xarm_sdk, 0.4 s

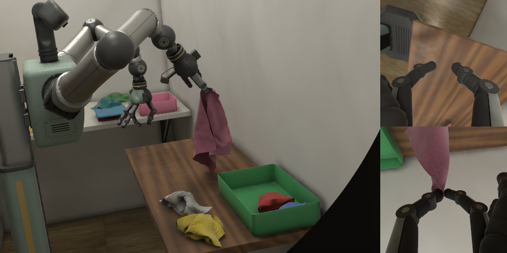R 526 -233 324, 55 15 -82, -4 99 16, 0, tips 0 -10 144, 23 86 141, 0 8 145, -23 90 139. L 401 238 117, -1 0 -100, 99 17 -1, 25, tips 0 22 145, 23 -102 129, 0 -20 146, -23 -100 131. Base. Camera -3 -1859 686, 27 92 -27, 95 -30 -9
right.set_servo_cartesian([526.0, -232.9, 323.5, 168.8, 33.6, 175.9])
right.set_gripper_position(0)
right.move_thumb(0.0, -10.0, 144.2)
right.move_index(23.0, 86.5, 140.8)
right.move_middle(0.0, 7.6, 144.8)
right.move_ring(-23.0, 89.8, 139.4)
left.set_servo_cartesian([400.6, 237.8, 116.9, -179.6, 0.1, 99.8])
left.set_gripper_position(165)
left.move_thumb(0.0, 22.2, 145.1)
left.move_index(23.0, -102.3, 129.0)
left.move_middle(0.0, -20.0, 146.4)
left.move_ring(-23.0, -100.2, 131.4)
base.move(0.0, 0.0, 0.0)

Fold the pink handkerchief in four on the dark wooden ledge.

right.set_servo_cartesian([523.3, -258.8, 322.0, 170.0, 32.5, 176.6])
right.set_gripper_position(2)
right.move_thumb(0.0, -7.3, 143.2)
right.move_index(23.0, 86.3, 140.3)
right.move_middle(0.0, 4.4, 143.6)
right.move_ring(-23.0, 92.8, 137.5)
left.set_servo_cartesian([401.1, 237.8, 116.9, -179.6, 0.1, 99.8])
left.set_gripper_position(164)
left.move_thumb(0.0, 22.1, 145.2)
left.move_index(23.0, -102.4, 128.9)
left.move_middle(0.0, -20.7, 146.5)
left.move_ring(-23.0, -103.6, 128.0)
base.move(0.1, 0.1, 0.0)
